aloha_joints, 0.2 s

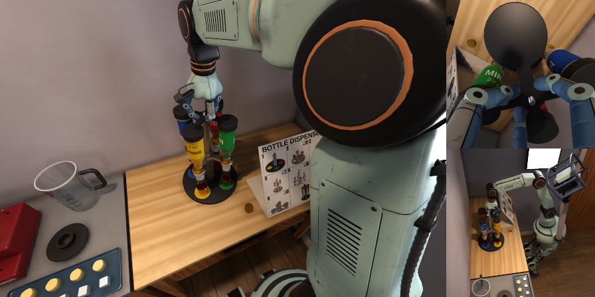R joints -6 10 84 -1 75 5, 482 52 367, 5 1 -100, 100 2 5, 26, tips 0 -8 144, 25 13 145, -24 13 145. Torso joints 282. Base. Camera 46 179 712, 63 -26 -73, -39 -92 0
[-0.112, 0.179, 1.473, -0.014, 1.312, 0.091, 0.18, 0.000, -0.008, 0.144, 0.025, 0.013, 0.145, -0.024, 0.013, 0.145, 0.282, 0.000, 0.000, 0.000]

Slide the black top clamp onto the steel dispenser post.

[-0.112, 0.179, 1.482, -0.014, 1.301, 0.091, 0.08, 0.000, 0.002, 0.138, 0.001, 0.003, 0.134, -0.001, 0.003, 0.134, 0.282, 0.000, 0.000, 0.000]
